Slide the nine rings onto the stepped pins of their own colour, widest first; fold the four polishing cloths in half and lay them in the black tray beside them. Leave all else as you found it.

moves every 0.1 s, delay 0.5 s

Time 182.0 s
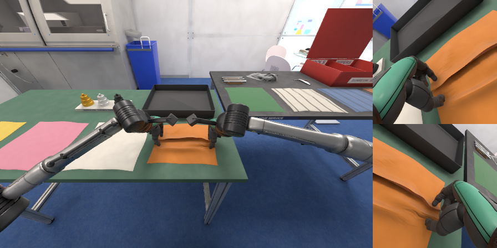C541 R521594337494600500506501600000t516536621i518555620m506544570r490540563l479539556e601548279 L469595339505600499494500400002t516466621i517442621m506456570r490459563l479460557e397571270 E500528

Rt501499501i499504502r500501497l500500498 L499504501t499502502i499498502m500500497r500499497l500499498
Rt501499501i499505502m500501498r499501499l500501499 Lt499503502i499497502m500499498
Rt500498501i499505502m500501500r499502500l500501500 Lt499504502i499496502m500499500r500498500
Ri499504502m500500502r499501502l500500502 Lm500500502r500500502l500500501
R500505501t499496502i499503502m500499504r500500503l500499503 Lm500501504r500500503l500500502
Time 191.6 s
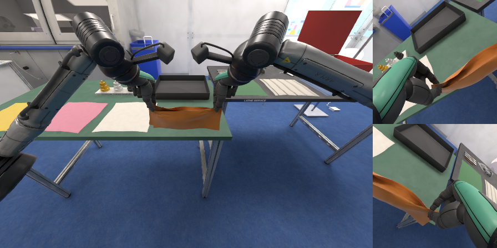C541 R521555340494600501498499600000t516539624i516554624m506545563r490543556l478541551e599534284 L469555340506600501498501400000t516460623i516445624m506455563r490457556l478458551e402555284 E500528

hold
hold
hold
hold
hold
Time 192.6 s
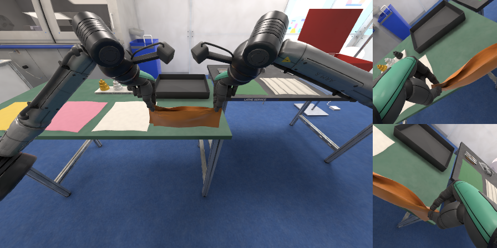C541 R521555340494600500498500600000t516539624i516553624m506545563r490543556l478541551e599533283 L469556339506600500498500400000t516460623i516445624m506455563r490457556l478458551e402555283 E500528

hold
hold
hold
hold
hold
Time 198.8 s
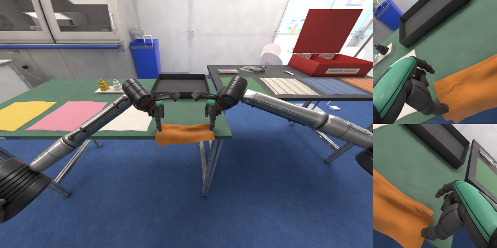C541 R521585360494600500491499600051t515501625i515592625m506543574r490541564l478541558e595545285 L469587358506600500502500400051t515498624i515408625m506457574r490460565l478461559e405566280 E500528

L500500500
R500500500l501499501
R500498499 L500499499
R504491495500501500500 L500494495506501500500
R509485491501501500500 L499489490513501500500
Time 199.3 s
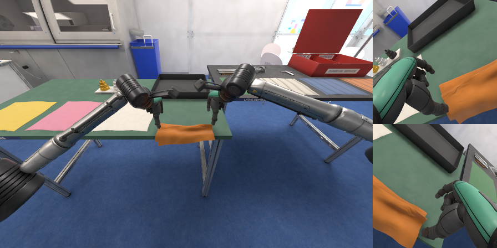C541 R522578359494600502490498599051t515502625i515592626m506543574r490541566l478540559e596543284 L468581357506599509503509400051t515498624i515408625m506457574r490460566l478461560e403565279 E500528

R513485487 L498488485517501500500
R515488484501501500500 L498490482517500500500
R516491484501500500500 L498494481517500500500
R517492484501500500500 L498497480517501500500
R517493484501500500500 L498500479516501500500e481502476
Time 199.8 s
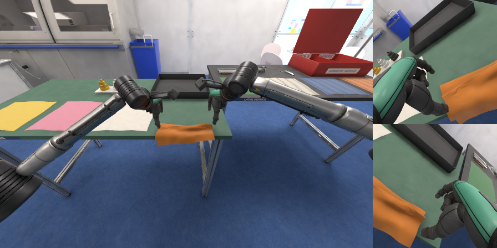C541 R524574357494600502491497600051t515502625i515592626m506543574r490540566l479539560e598541283 L468579355506598518502517402051t515498624i515408625m506457574r490460566l478461560e400566276 E500528

R517493484501500500500 L497501479516500499500
R517493484 L497502480517500499500
R517493484501500500500 L498504480517501500500
R517493484 L498506481517501500500
R517493484501500500500 L498508481516500500500
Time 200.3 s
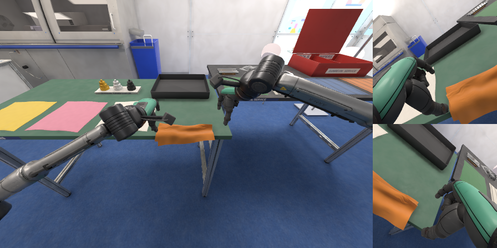C541 R533569348494600505492494599051t515502625i515592626m506543574r490540566l479539560e607540275 L467576345507586550501550413051t515498624i515408625m506457574r490460566l478461560e390568264 E500528

R515493486 L498510483516500500500
R512495488 L499513484517500500500
R508496492500499500500 L498516487517500500500
R505497496 L499518489517501500500e501508487
R502499498500500500500 L500519492517501500500e504509491
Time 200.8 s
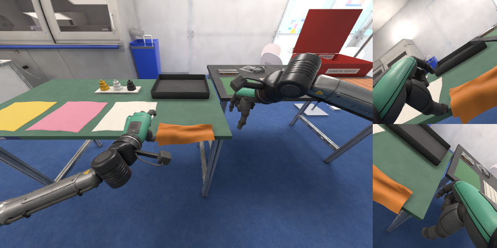C541 R542566340493600507492492599051t515502625i515592626m506543574r490540566l479539560e615538264 L466577337508569572500572431051t515498624i515408625m506457574r490460566l478461560e384571251 E500528

L500520494517500500500e507512494
L500521496517500500500
L500521497517501500500
L500520497517501500500
L501520497517501500500
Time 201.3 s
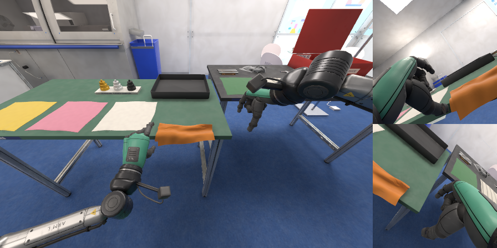C541 R546564337493599508491491599051t515502625i515592626m506543574r490540566l479539560e618537259 L466586330509541591500591459051t515498624i515408625m506457574r490460566l478461560e384575242 E500528

L501517498515500500500
L501514498511500499500
L500509499508500499500
L500506499505500500500
hold
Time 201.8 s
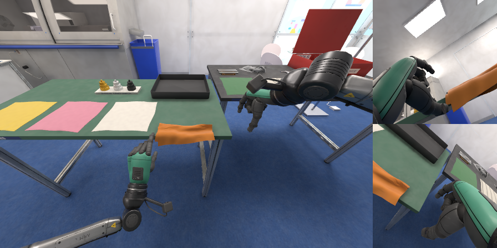C541 R546565337493599508491492599051t515502625i515592626m506543574r490540566l479539560e618537259 L466595329510514599500599486051t515498624i515408625m506457574r490460566l478461560e390583241 E500528

hold
L500500500500500500500
hold
hold
R499500499500500501500 L500499500
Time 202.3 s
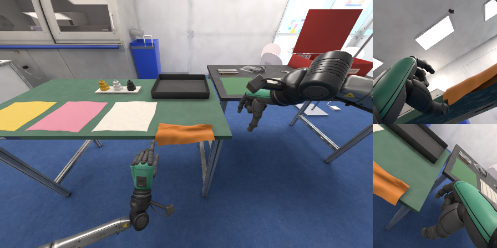C541 R546565337493599508491492599051t515502625i515592626m506543574r490540566l479539560e618537259 L466599328510501599500600499051t515498624i515408625m506457574r490460566l478461560e395587243 E500528

R497501498498501504500
R493503496496503507500
R489504494494504510500
R485505492491505514500
R482506490488507518500
R478505488486509521500e500501500
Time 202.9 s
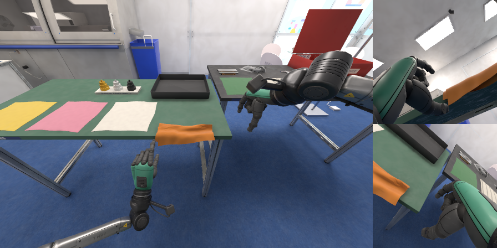C541 R545565336492599507492492599051t515502625i515592626m506543574r490540566l479539560e618537258 L466599328510501599500600499051t515498624i515408625m506457574r490460566l478461560e395587243 E500528

R475503486483511524500
R473501485479513526500
R472498484475516528500
R471494485472518530500
R471490486468519531500e499503501
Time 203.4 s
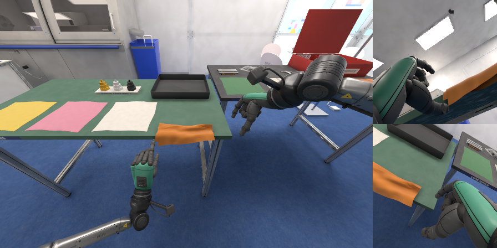C541 R537567332468594493502508600051t515502625i515592626m506543574r490540566l479539560e618538259 L466599328510501599500600499051t515498624i515408625m506457574r490460566l478461560e395587243 E500528

R473485487463521531500
R475481490458522531500
R477478494454523532500
R481476499450524532500
R486474503446523531500
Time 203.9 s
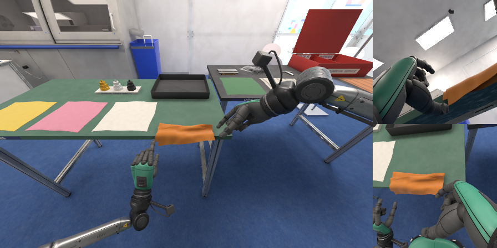C541 R520565323423558475514554583051t515502625i515592626m506543574r490540566l479539560e617541259 L466599328510501599500600499051t515498624i515408625m506457574r490460566l478461560e395587243 E500528

R491473509442522531500
R496471515440521531500
R501471521439520532500e500504499
R506471527439520534500e501504497
R513471534439521535500e501502497
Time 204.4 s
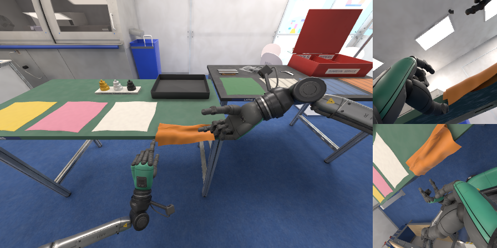C541 R507551320401489496489599510051t515502625i515592626m506543574r490540566l479539560e617545260 L466599328510501599500600499051t515498624i515408625m506457574r490460566l478461560e395587243 E500528

R521473538440522536500
R527479539443523536500
R531488535448524534500
R532496529453524530500
R532503522458523526500
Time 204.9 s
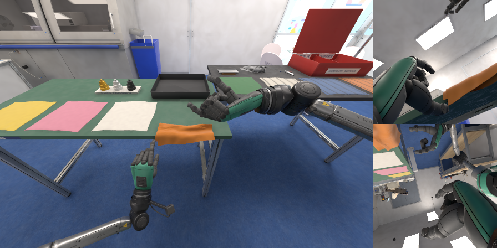C541 R508535333427471562432537437051t515502625i515592626m506543574r490540566l479539560e617546259 L466599328510501599500600499051t515498624i515408625m506457574r490460566l478461560e395587243 E500528

R531508515461522523500
R529513508463521520500
R527517501466521517500
R524519495469520515500
R522520489470519513500
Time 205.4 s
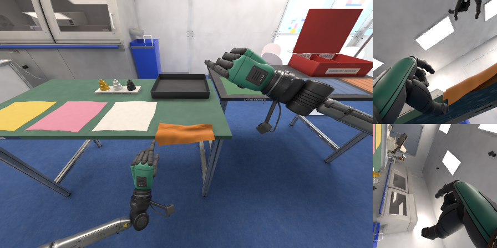C541 R526530354469527591422437492051t515502625i515592626m506543574r490540566l479539560e619545255 L466599328510501599500600499051t515498624i515408625m506457574r490460566l478461560e395587243 E500528

R520519485472518511500
R518519482475517509500
R517518481477516507500
R514515480479514505500
R512513479482513504500
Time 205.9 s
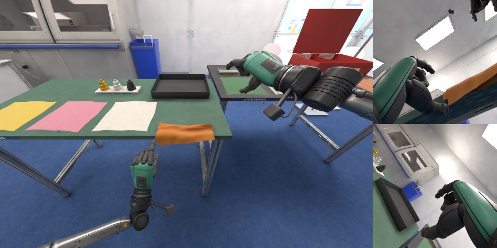C541 R539541354482569571451432554051t515502625i515592626m506543574r490540566l479539560e621542251 L466599328510501599500600499051t515498624i515408625m506457574r490460566l478461560e395587243 E500528

R511512479484511503500
R510510481486510502500
R508508483488508501500
R506506486490507501500
R505504490493505500500
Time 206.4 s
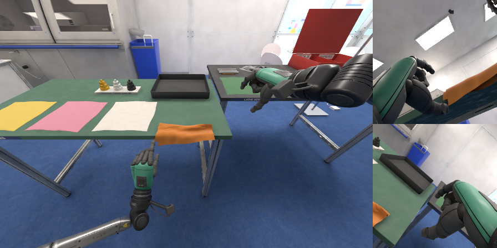C541 R548551343487591539481459589051t515502625i515592626m506543574r490540566l479539560e622539249 L466599328510501599500600499051t515498624i515408625m506457574r490460566l478461560e395587243 E500528

R504502493495503500500
R502501496497502500500
hold
hold
R498501500
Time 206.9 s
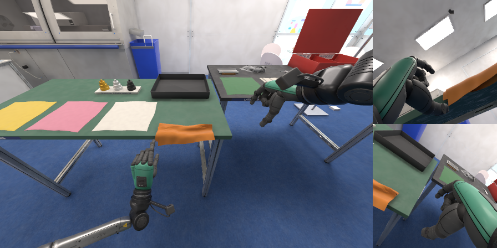C541 R553556333489597520497479598051t515502625i515592626m506543574r490540566l479539560e623538247 L466599328510501599500600499051t515498624i515408625m506457574r490460566l478461560e395587243 E500528

R496503501
R494505502
R491506502e496509509
R489507503
R487509503
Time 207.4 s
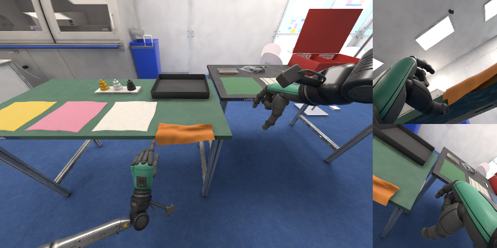C541 R553557332489598517500483598051t515502625i515592626m506543574r490540566l479539560e622538248 L466599328510501599500600499051t515498624i515408625m506457574r490460566l478461560e395587243 E500528

R487510503
R487510503
R487509503
R487509503
R487509503502500500500
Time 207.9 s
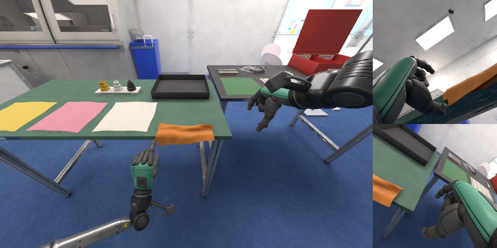C541 R549561333489598517500483598051t515502625i515592626m506543574r490540566l479539560e620542253 L466599328510501599500600499051t515498624i515408625m506457574r490460566l478461560e395587243 E500528

R487509503505500500500
R487510502510500500500
R487511501514500499500
R488511500516500499500
R487511500517500500500
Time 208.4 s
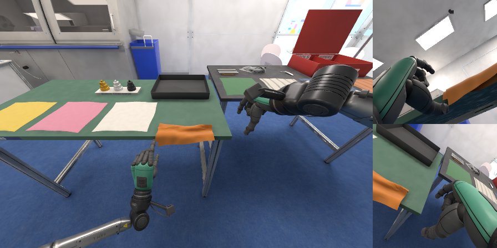C541 R542566335489598517500482598051t515502625i515592626m506543574r490540566l479539560e617547259 L466599328510501599500600499051t515498624i515408625m506457574r490460566l478461560e395587243 E500528

R488512499517500500500
R488513498517500500500e498513496
R489514498518500500500
R489514497518500500500
R490515497517500500500
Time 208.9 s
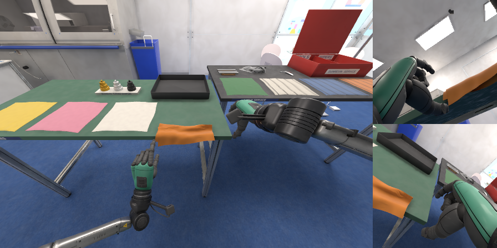C541 R535571337490592538499461592050t515502625i515592626m506543574r490540566l479539560e616553258 L466599328510501599500600499051t515498624i515408625m506457574r490460566l478461560e395587243 E500528

R491515496517500499500
R491516495517500499500
R492516495517500500500
R493517494517499500500
R494517493517499500500
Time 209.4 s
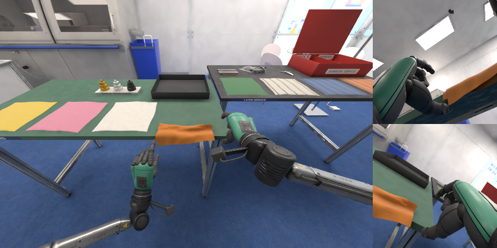C541 R529578337489573567500432574050t515502625i515592626m506543574r490540566l479539560e614561255 L466599328510501599500600499051t515498624i515408625m506457574r490460566l478461560e395587243 E500528

R495517493518500500500e490517499
R495516493518500500500
R495516493517500499500
R496517492517500499500
R497517492517500500500
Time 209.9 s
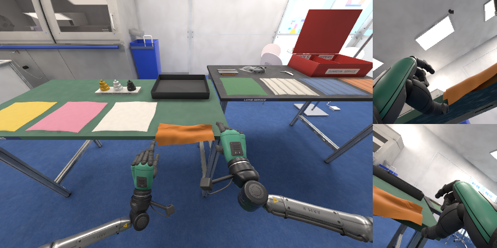C541 R525585335489552585500415552050t515502625i515592626m506543574r490540566l479539560e610572252 L466599328510501599500600499051t515498624i515408625m506457574r490460566l478461560e395587243 E500528

R497516492516500500500 L500500500
R496514493514499500500
R497511495512499500500
R498508497508500500500
R499505498505500500500
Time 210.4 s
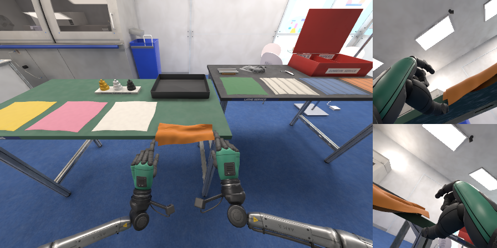C541 R523593331489523597500403523050t515502625i515592626m506543574r490540566l479539560e603581251 L466599328510501599500600499051t515498624i515408625m506457574r490460566l478461560e395587243 E500528

hold
R500500500
hold
hold
R499499503 L502502503
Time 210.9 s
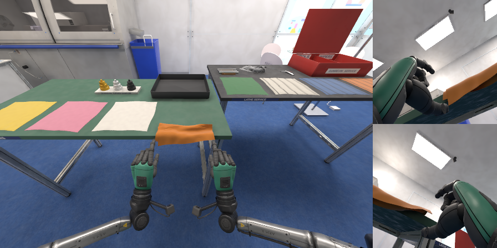C541 R521599328488501599500400501050t515502625i515592626m506543574r490540566l479539560e597586252 L466599328510501599500600499051t515498624i515408625m506457574r490460566l478461560e395587243 E500528

R498499507 L504504506
R497499513500501500500 L506506511
R496499517 L507507516
R496499518 L506505518
R498499517 L504501518
R500499513 L502499514
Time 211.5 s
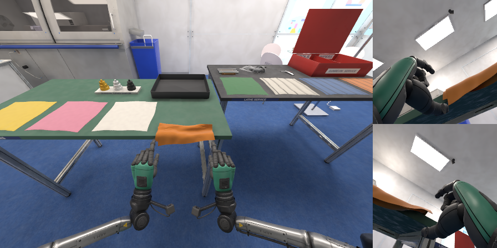C541 R521599329488500599500400500050t515502625i515592626m506543574r490540566l479539560e596586253 L467599329510500599500600499051t515498624i515408625m506457574r490460566l478461560e396588244 E500528

R500499508 L501499509500500500500
R499500504
hold
L500500500
hold
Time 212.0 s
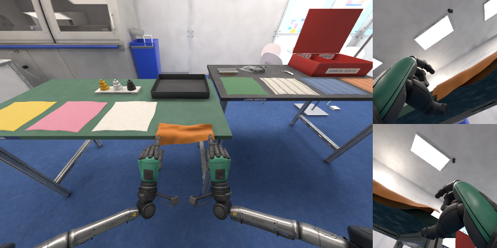C541 R520598338489500599500400500050t515502625i515592626m506543574r490540566l479539560e593587257 L470602338510500599500600500051t515498624i515408625m506457574r490460566l478461560e401590248 E500528

hold
R501499499 L499499503
L498499506
R501499500 L498497507
R501499500 L499495505
R501498500 L500494502
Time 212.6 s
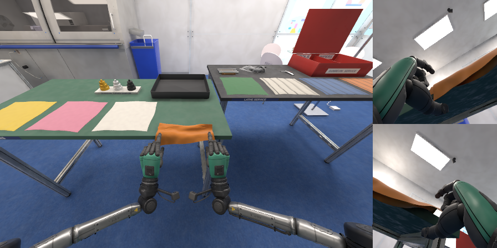C541 R519598340489500599500400500050t515502625i515592626m506543574r490540566l479539560e592587257 L470602339510500599500600500051t515498624i515408625m506457574r490460566l478461560e401590249 E500528

R501497500 L500493499
R502497500 L500494495
R502498500 L500495493
R501498500 L500494491
R501497500 L500493491501500500500
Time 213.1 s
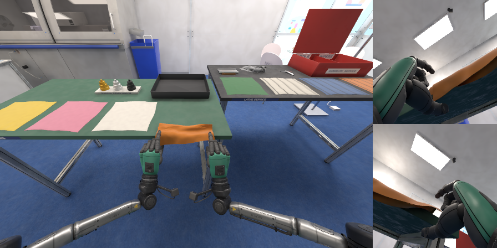C541 R520598339489500599500400500050t515502625i515592626m506543574r490540566l479539560e593587257 L469600342510500599500600500051t515498624i515408625m506457574r490460566l478461560e401590250 E500528

L500493491
R501498501 L500492493
L500492495
R501499500 L500494496
hold
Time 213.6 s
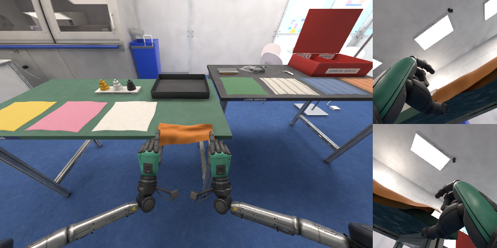C541 R521597340489500599500400500050t515502625i515592626m506543574r490540566l479539560e594586257 L469597338510500599500600500051t515498624i515408625m506457574r490460566l478461560e399589248 E500528

L500498499
hold
hold
Rt500501500i500498500 Lt500497500i500505500
Rt500503500i500496500 L500500500t500495500i500507500
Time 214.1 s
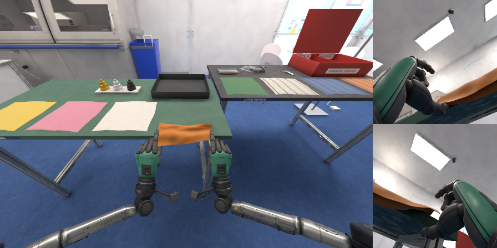C541 R521596340489500599500400500050t515502625i515592626m506543574r490540566l479539560e594586257 L469594336510500599500600500051t515498624i515408625m506457574r490460566l478461560e397588246 E500528

L500501500
Rt500503500i500496500 Lt500495500i500507500
Rt500503500i500496500 Lt500496500i500506500
Ri500496500 Lt500496500i500506500
Rt500503500i500496500 Lt500496500i500505500
Rt500503500i500496500 Lt500496500i500505500
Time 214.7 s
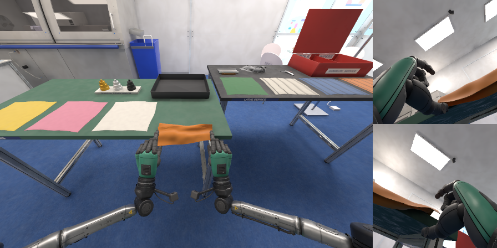C541 R521596340489500599500400500048t515503625i515589626m506543574r490540566l479539560e594586257 L469593336510499599500600501045t515495624i515413625m506457574r490460566l478461560e397588246 E500528

Ri500496500 Lt500496500i500505500
Rt500503500i500495500 Lt500496500i500504500
Ri500495500 Lt500496500i500504500
Rt500503500i500495500 Lt500496500i500504500
Rt500503500i500494500 Lt500496500i499504500
